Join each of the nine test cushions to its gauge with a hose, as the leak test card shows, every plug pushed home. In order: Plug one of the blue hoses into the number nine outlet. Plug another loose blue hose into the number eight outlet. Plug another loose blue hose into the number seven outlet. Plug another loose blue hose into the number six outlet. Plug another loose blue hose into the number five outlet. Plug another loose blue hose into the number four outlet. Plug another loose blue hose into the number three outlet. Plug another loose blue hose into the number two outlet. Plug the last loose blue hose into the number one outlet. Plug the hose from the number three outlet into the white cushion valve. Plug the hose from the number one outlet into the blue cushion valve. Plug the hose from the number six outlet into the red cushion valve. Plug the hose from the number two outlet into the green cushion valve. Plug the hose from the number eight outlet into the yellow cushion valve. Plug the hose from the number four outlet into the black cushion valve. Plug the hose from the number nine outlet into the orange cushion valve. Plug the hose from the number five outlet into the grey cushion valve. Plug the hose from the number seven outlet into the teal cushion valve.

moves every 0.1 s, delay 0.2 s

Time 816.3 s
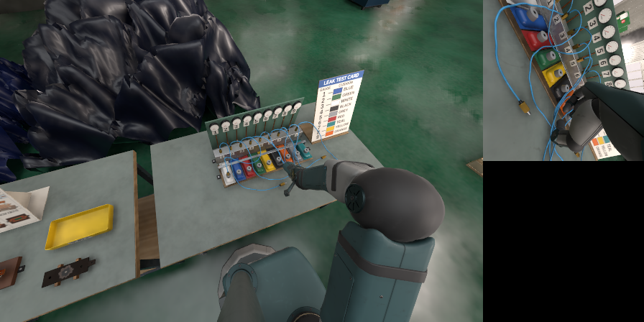C560 R563685336540591508461509591009t517530606i518564608m506543574e551556265 E570560

hold
hold
hold
R496513498500499500500
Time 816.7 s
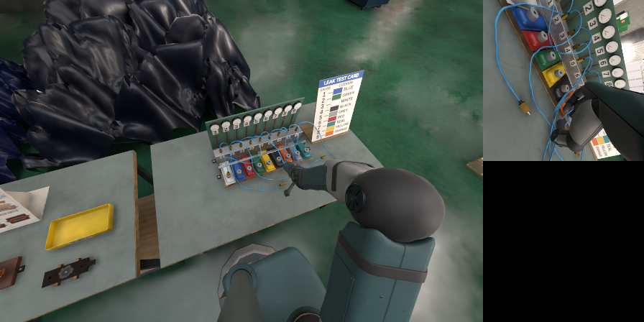C560 R563685336540591508461509591009t517530606i518564608m506543574e551556265 E570560

R492526496500498500500
R489533495500498500500
R488532495500498500500
R489531494500498500500
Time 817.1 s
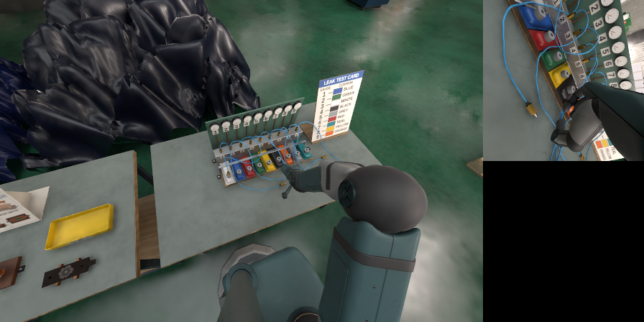C560 R560695335540591509459509591009t517530606i518564608m506543574e550561269 E570560

R490531494500498500500
R491527496
R493523497500499500500
R497517498
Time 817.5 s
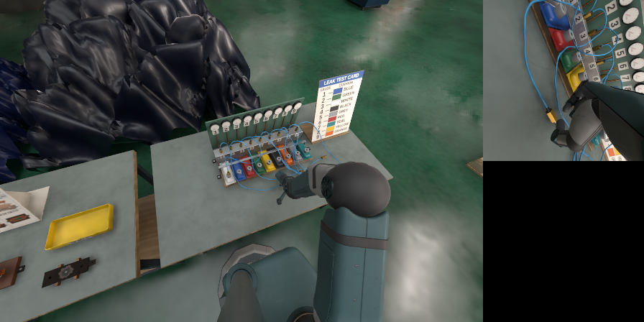C560 R556706333540591510457509590009t517530606i518564608m506543574e549570275 E570560

R499514499
R500512500
R500514499t500505500i500497501
hold
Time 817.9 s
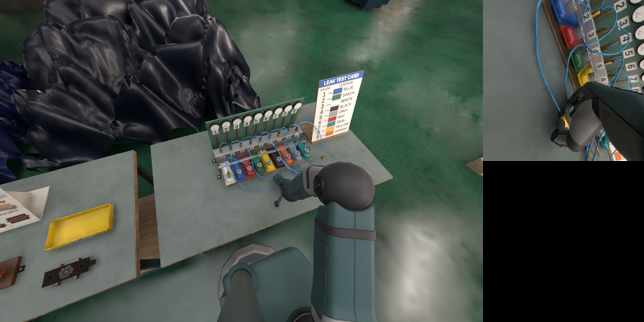C560 R555711334540591512456508590008t517530606i518562605m506543574e548575279 E570560

R501513496
Rt502506497i500498501m500500499
Rt503514493i501491497m500500497
Rt504520489i503485494
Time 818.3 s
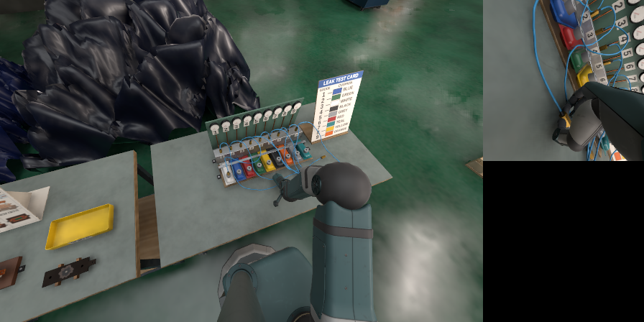C560 R555711335539591512457507590004t516532606i519559604m506543574e548576279 E570560

R503512495m500500497
Rm500500497
Rt503519490i503485494m500500497
R503508495m500500497
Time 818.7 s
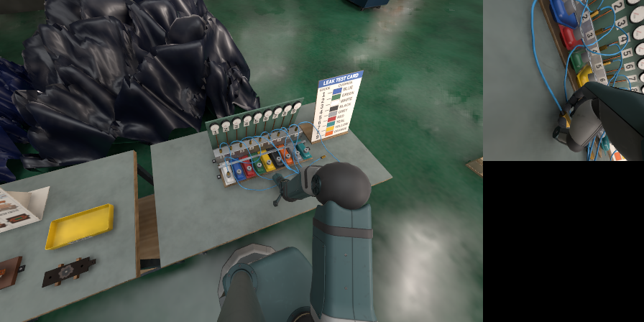C560 R555711335539591512457506590002t517534605i519559604m506543570e548576279 E570560

R503504495
R504501496t503520489i503484493m500500497
R504495496
R504483497t503520488i504483491m500500497
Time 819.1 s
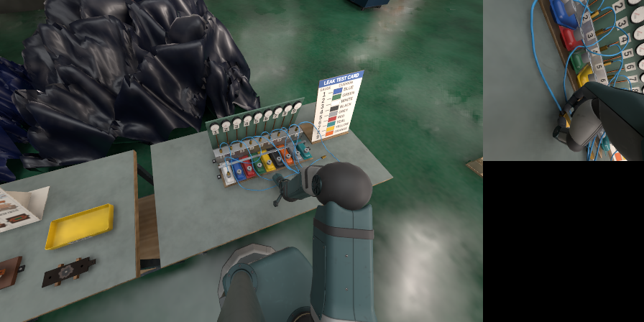C560 R555710334539591511456508590001t517535606i518559606m507543567e548574278 E570560

R503470499t503518489i503484491
R502464500t502515492i502487494m500501498
R501463500t502511494i502491496m500501498
R501464500t501509495i501492497
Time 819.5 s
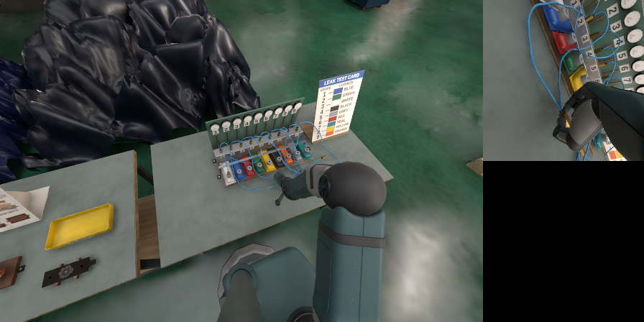C560 R555700333540591510456509589001t517535606i518559606m507544564e548566273 E570560

R500466500m500501499
R500479499
R500492500
hold
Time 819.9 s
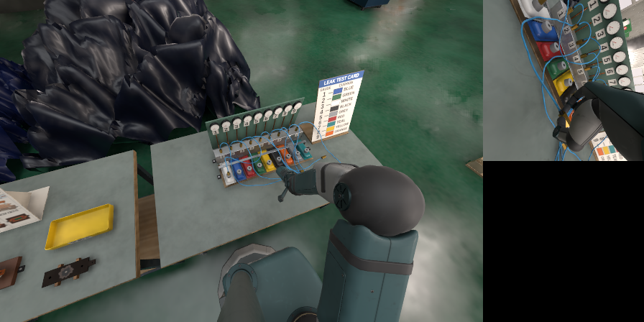C560 R555688333540591510456509589003t518535607i518559607m507545562e547556266 E570560

hold
hold
R495492500503505505500
R490484501506511509500
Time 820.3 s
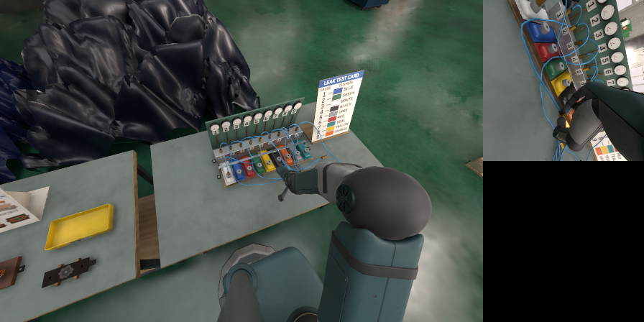C560 R556687333540591510456509589003t517535607i518559607m507545562e547556265 E570560

R488480501508513512500
R487482500508513513500
R486484501507512513500
R485485502507511513500
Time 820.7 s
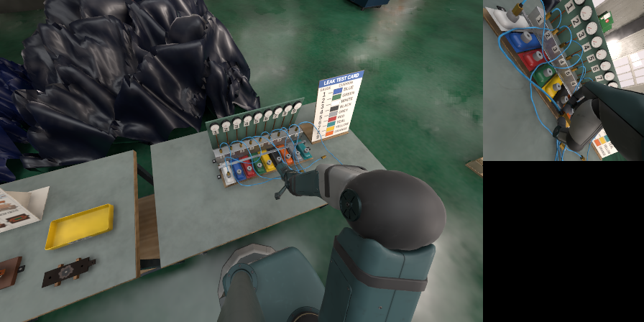C560 R550680333525596514474492596003t517535606i518559607m507545562e546552261 E570560

R484486501508511514500
R484487501508511514500
R483488501507510515500t502511494i502491495m500500501
R483489501507510515500t501510495i501492496
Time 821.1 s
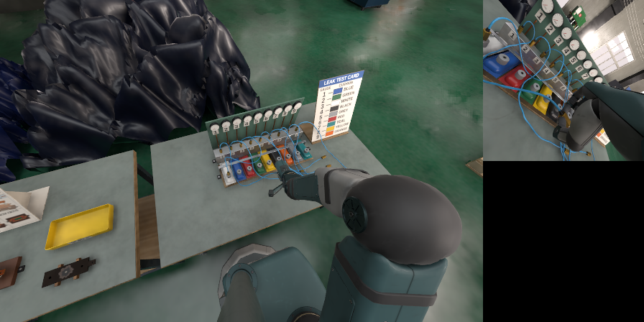C560 R544675334511597521490480597003t517535606i518559607m507545562e544549258 E570560

R482491501507509515500
R482492501507509516500i502491496
R481494501506508516500i501492496
R480495501506507517500t502511494i502491496
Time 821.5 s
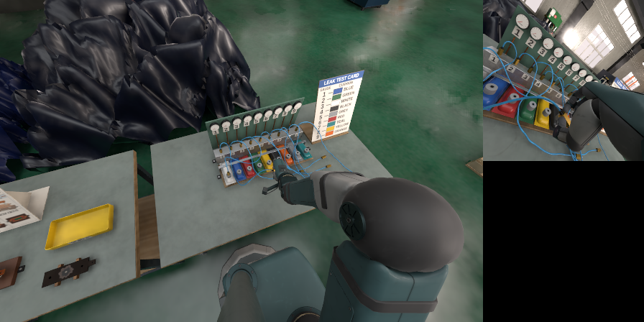C560 R536670335493595530508470595003t517535607i518559607m506545563e541548257 E570560

R479496502506507517500t502510495i502492496
R479497501506506517500i502491496
R479499501506506517500i501492496
R478499501506505518500
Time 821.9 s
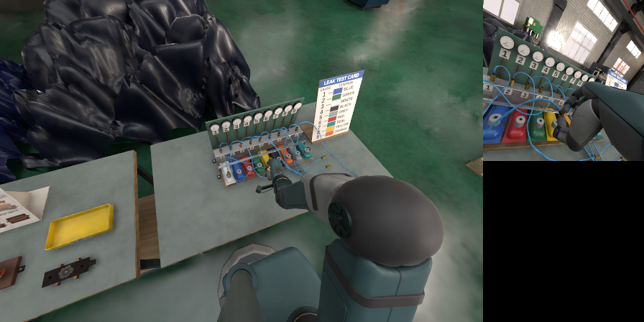C560 R526668336472587541527467590003t517535607i519559607m506545563e538550259 E570560

R478500502505505518500t502511494i501491495
R478500502505504519500t501510495i501492496
R478500502505504519500
R478500502504503519500t502511494i502491496
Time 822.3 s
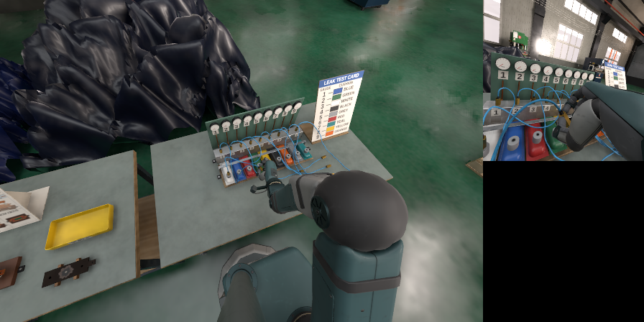C560 R517668337456576548540469586003t517534607i518559607m506545563e535554263 E570560

R478500502504503519500t502510495i502492496
R478501501504502519500
R478502502503502519500i501492496
R478504504503501519500
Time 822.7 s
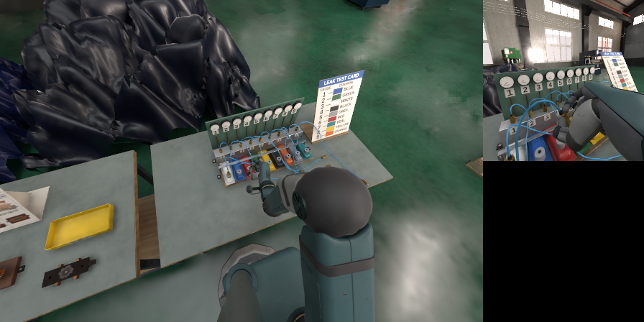C560 R507667338438556555553478582003t517535607i519559607m506545563e530559267 E570560

R478510506503501519500
R478517509502500518500
R483526512501500512500
R489532514501500507500t502511494i501491496
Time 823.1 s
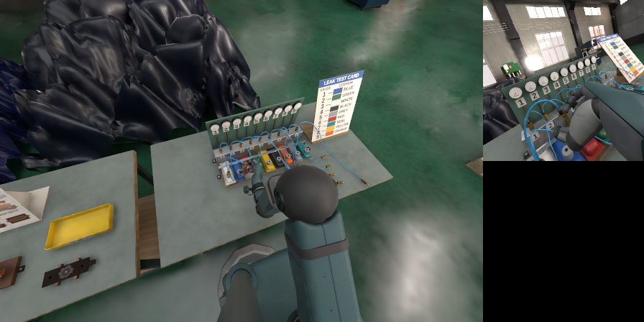C560 R498670341428539557558489581003t517534607i519559607m506545563e524569273 E570560

R493535515
R495534514t502513493i502489495
R498522508t502515491i502487493
Rt502517490i503486492
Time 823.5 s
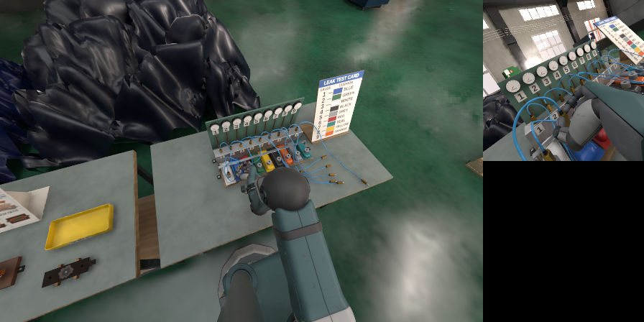C560 R494685347425533557558492581003t518535607i519559607m506545563e521585280 E570560

R501500500t502516490
Rt502512494i502490495m500500499
Rt502509495i502492496
R501501500
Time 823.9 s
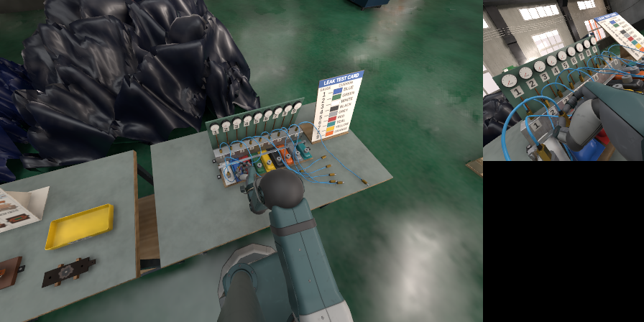C560 R494686348425534557558491581003t518535607i518559607m506545563e521587280 E570560

R501504500
R501507500501500501500
R501507500
R501506500
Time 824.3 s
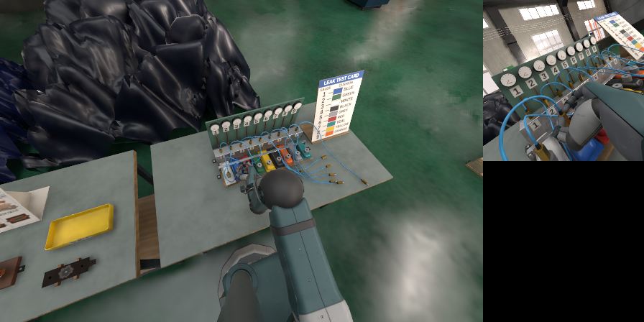C560 R494688348425533557558491581003t518534607i519559607m507545562e521589281 E570560

R500505500500500500500
R500504500
Rt501511495i501491496m500500501
Rt501513493i501489494
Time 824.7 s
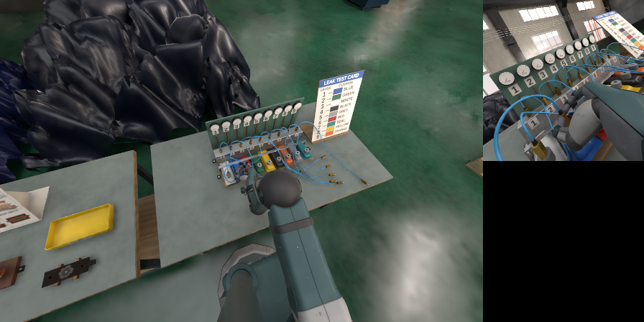C560 R494690348425533558558491581003t519534606i519559607m507545562e521591282 E570560

Rt501515492i502488493
Rt501517490i502486492
Rt501519489i501484491
Rt501520488
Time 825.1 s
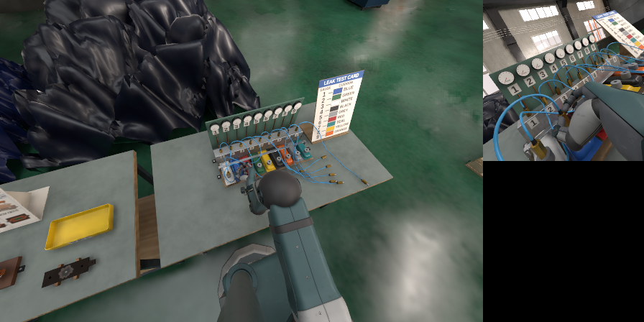C560 R494690348425533558558491581002t519534607i524558606m506545563e521591282 E570560

Rt501521487i499484490
Rt502521487
hold
hold
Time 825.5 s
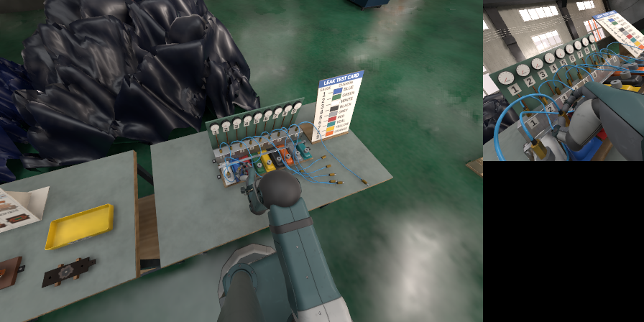C560 R494690348425533558558491581002t518535606i519558606m506545563e521591282 E570560

hold
hold
hold
R500504499503499498500
R500507499506499495500
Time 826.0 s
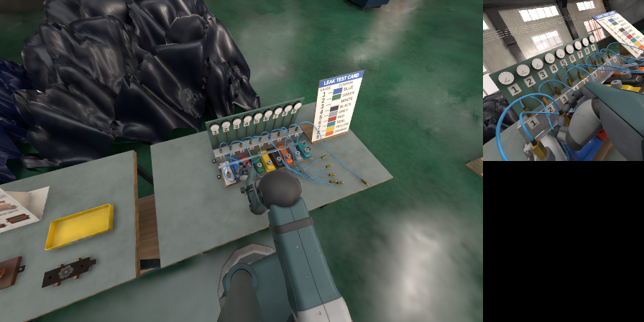C560 R494690348425533558558491581002t519535606i519558606m506545563e521591282 E570560

R500510499506499495500
R500511500505499497500
R500513499503500498500
R500514499502500498500
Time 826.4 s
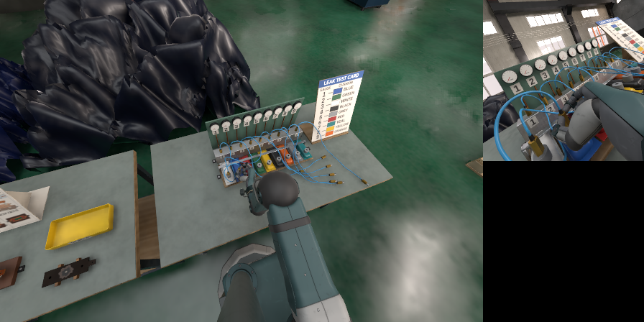C560 R494691348426532559557482580001t520535606i519558606m506545563e521596283 E570560

hold
hold
hold
R500504499
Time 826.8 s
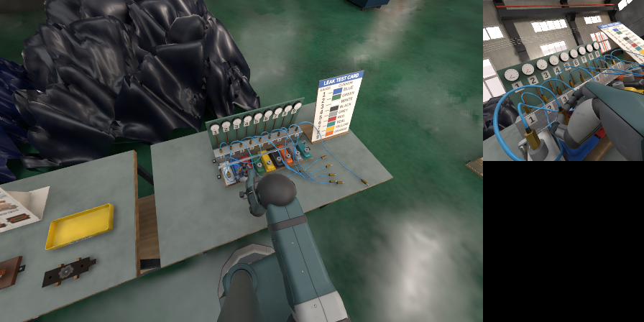C560 R494693349427532560556478580000t523537605i519559607m506545563e521599284 E570560

R500500499t498514492i502486492
Rt499505498i501495498
R500500500t500499500i499500500
Rt500497500i497503500
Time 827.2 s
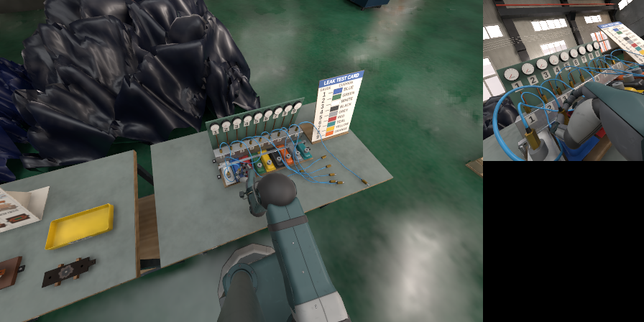C560 R494693348427532560556479580002t523536606i521560608m506545563e521598283 E570560

Rt500496499i499504499
Rt497494501i499506500m500499505
Rt495493501i498504500m500498507
Rt495496501m500498508
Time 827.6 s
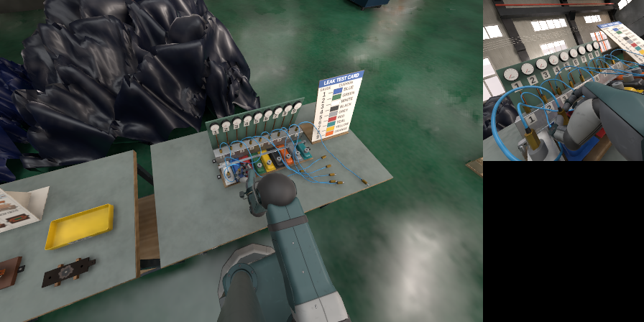C560 R494693348427532560556479580008t523531605i519564607m506545564e521598283 E570560

R501499498t497499500m500500506
R511495490500502500500
R522488482500503500500m500501502
R530477478500504498500
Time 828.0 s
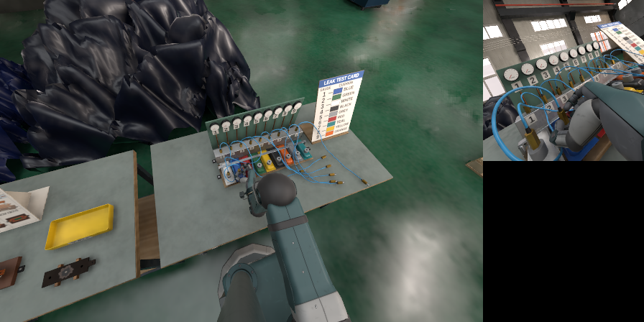C560 R496693346427532560557479580012t518528606i517566607m507544573e522597283 E570560

R533469479499505495500m500500501
R535472484498505490500t500503499i501497499m500499500
R537480489497505485500t499500500i500500501m500500501
R537487494496504482500t500504499i501496499m500500499
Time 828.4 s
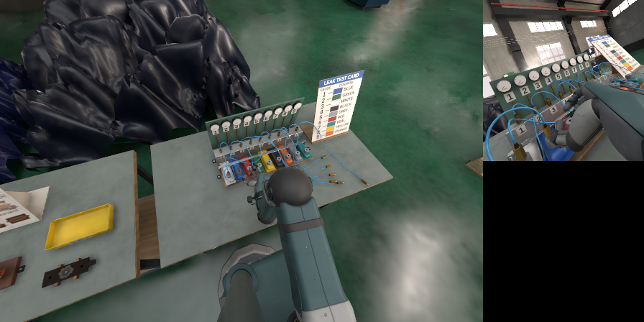C560 R511682338436541565560474576010t518529606i518565607m507543574e529584281 E570560

R536490496495504481500t500499500i499500500m500500501
R535492496494503482500t500500501
R536493496493503482500t500499501i500501501
R537494497493502482500
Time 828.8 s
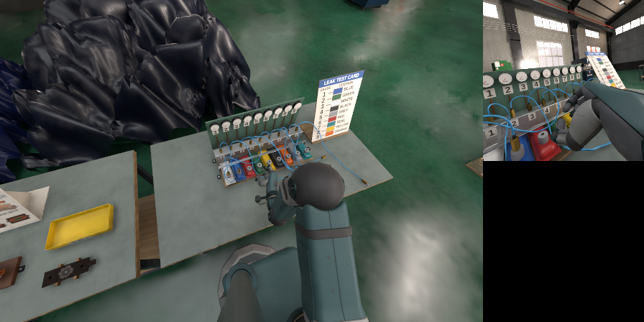C560 R525679336450558564557465575009t518530606i518564607m507543574e537572277 E570560

R537495497492502482500
R538496497491501482500
R538497497491501482500
R539498497491500482500
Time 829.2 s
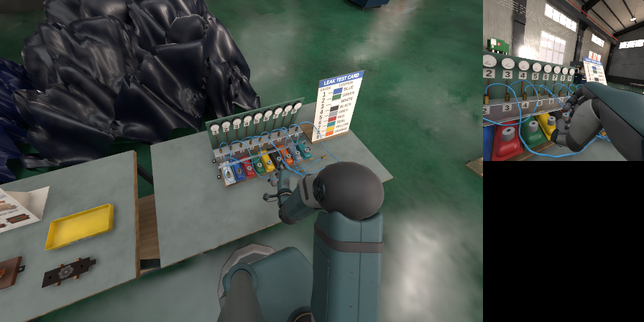C560 R543677335472577557548460578009t518529607i518565608m507543575e545563271 E570560

R539499497490500483500
R539500497489499483500
R540500497489498484500
R541499498488498484500
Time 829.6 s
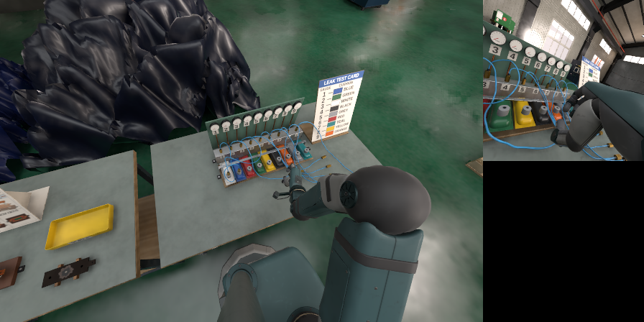C560 R557678333489588546538461584009t518529607i518565608m507543575e552557266 E570560

R542500497488497485500
R542500497488496485500
R542501497487496486500
R543503497486495486500
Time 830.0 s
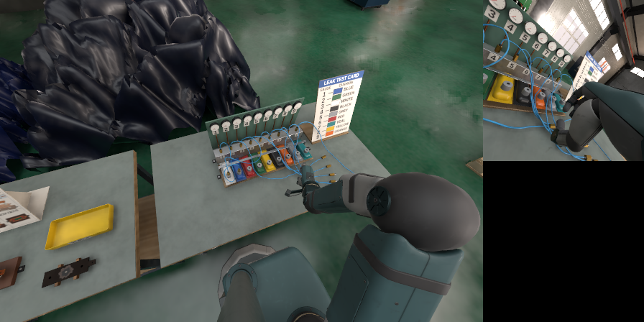C560 R574678332508595531526468591009t518529607i518564608m507543575e558554261 E570560

R543507497486494487500
R543512497486494488500
R544516497486493488500
R544522496486492489500
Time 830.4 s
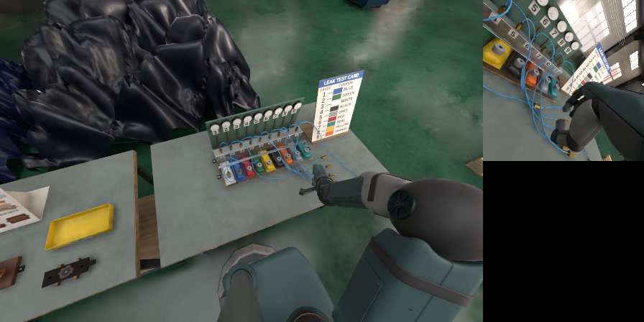C560 R592681330524596513514483598009t518529607i518564608m507543575e565555260 E570560

R545527496486492490500
R544532496486491491500
R541533497487491492500
R526522497492494495500
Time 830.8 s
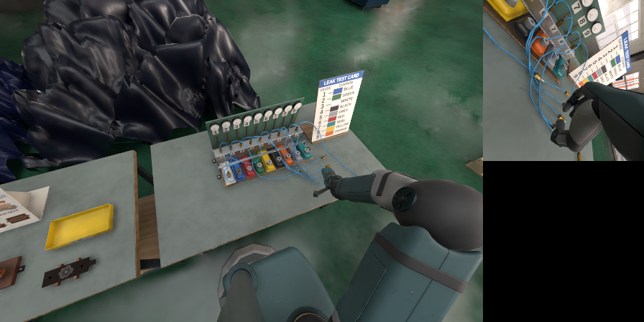C560 R612694328539592496499505600009t518529607i518564608m507543575e574563263 E570560

hold
hold
R500499499
R501500500500500500500
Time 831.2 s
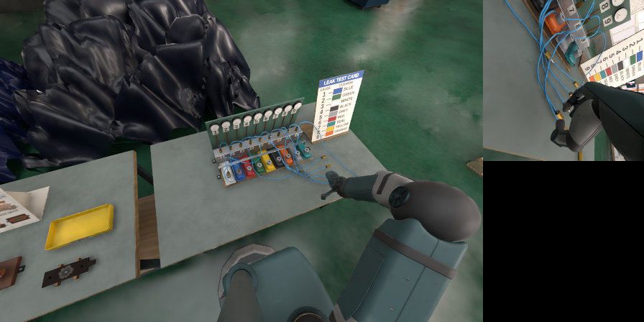C560 R617697327542591493496510599009t518529607i518565608m507543575e578569265 E570560

hold
B505500500
B517500500
B533500499
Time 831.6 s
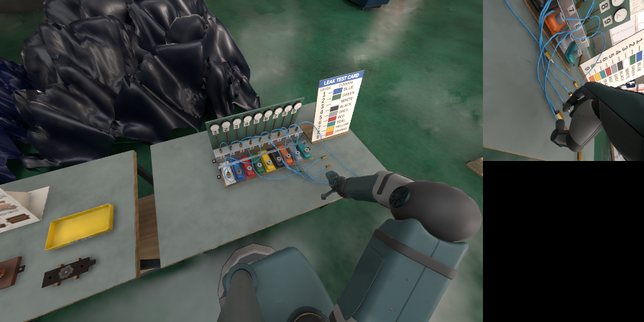C560 R618697328542590493496510599009t518529607i518564608m507543575e578569265 E570560

B545500499
B550500499
B545500499
B533500499
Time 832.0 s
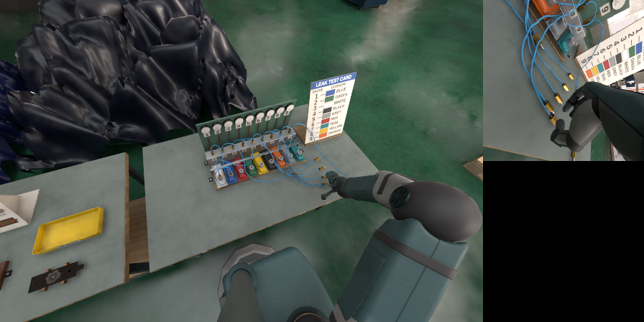C560 R617697327542591493496510599009t518529607i518565608m507543575e578569265 E570560

hold
hold
hold
hold
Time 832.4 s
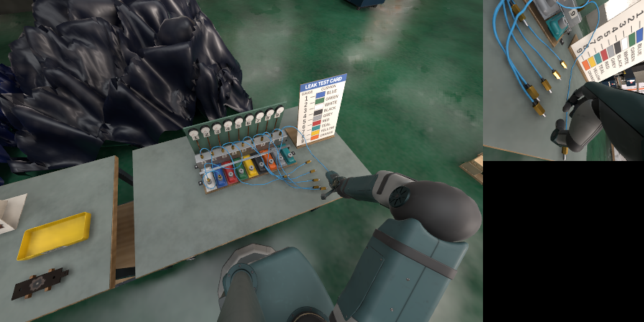C560 R617697327542591493496510599009t518529607i518565608m507543575e578569265 E570560

hold
hold
hold
hold
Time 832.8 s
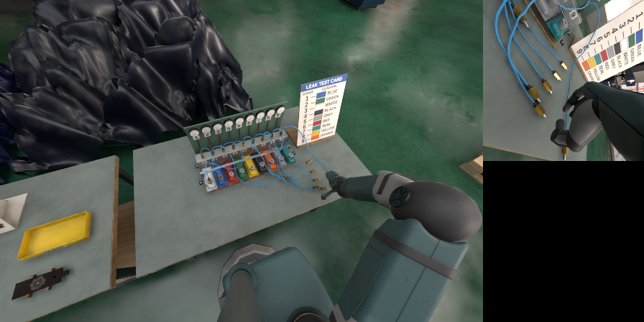C560 R617697327542591493496510599009t518529607i518564608m507543575e578569265 E570560

hold
R493509499500499500500
R487518498500498500500
R485523499500497500500
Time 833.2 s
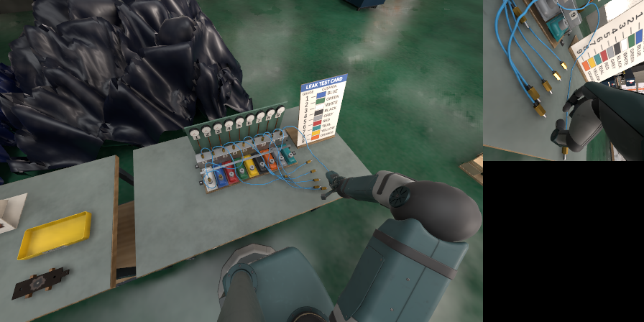C560 R616698327542591493496510599009t518529607i518565608m507543575e578569266 E570560

R487522499
R492519499
R497515499
R500511496
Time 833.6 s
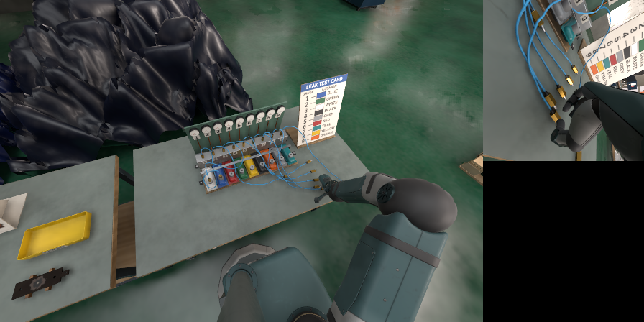C560 R611707327542591494493510599009t518529607i518565608m507543575e578575269 E570560

R501507492
R501503490500501500500
R501503489
R501504494
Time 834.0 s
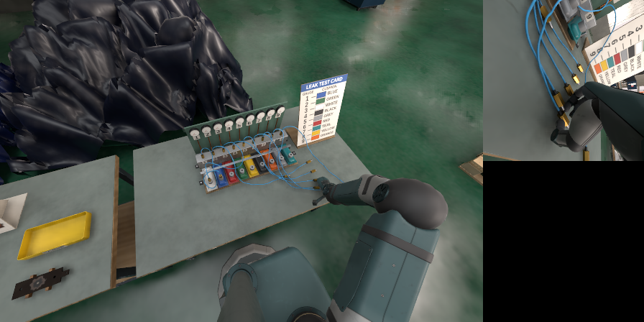C560 R612710325542590494494510599010t518529607i518565607m507543575e579577270 E570560

R501505499
R500510501
R500514499t500505500i500497502
R500514497i500498503
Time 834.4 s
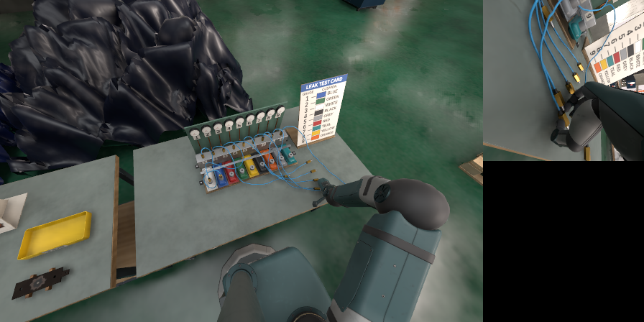C560 R612711325542590495494508599008t517530606i518561605m507543575e579578271 E570560

Rt501500500
Rt501498500i499503503
Rt501506497i500497500m500500498
R500513494t502515493i501491497m500500497
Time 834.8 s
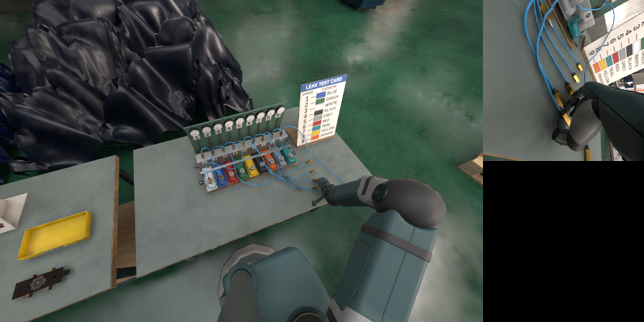C560 R612711326542591495495508600005t517531606i519558604m507543575e579578271 E570560

Rt503520490i503486494m500500497
Rm500500497
Ri503485494m500500497
R501509494m500500497
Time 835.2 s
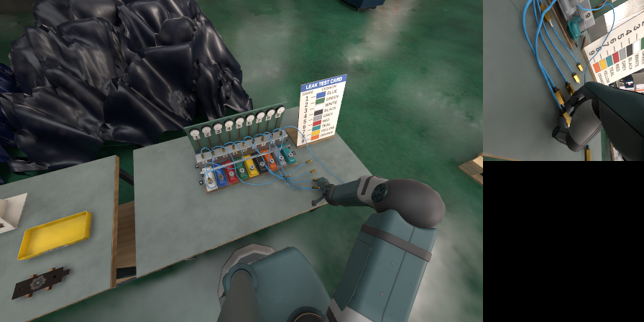C560 R612711326542591495495507600002t518534605i519559604m507543571e579578271 E570560

R501505494m500500497
R502501494
R502496495m500500497
R502484496
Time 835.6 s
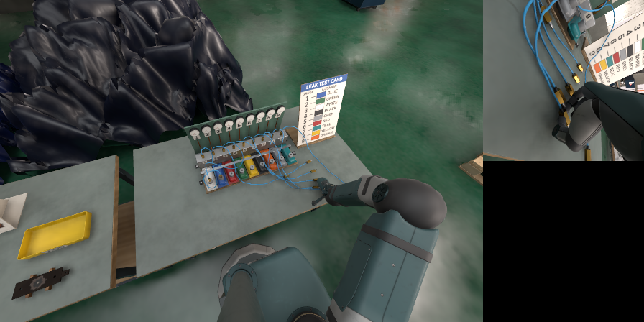C560 R611710325542591494494509599001t519535605i519559605m507543567e579577270 E570560

R502470499t501516491i503486492m500500497
R501463499t500512493i502489494m500500497
R501463500t500508496i501493497
R501464500t500506496i501494497m500501498
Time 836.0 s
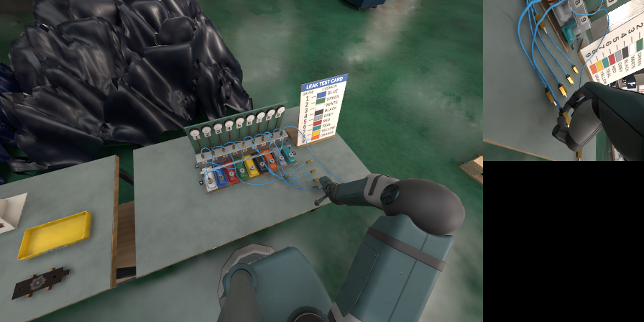C560 R611699324542591494494510599001t519535605i518559606m507544563e577569266 E570560

R501467500
R500479499m500501500
R501492500
R501499500
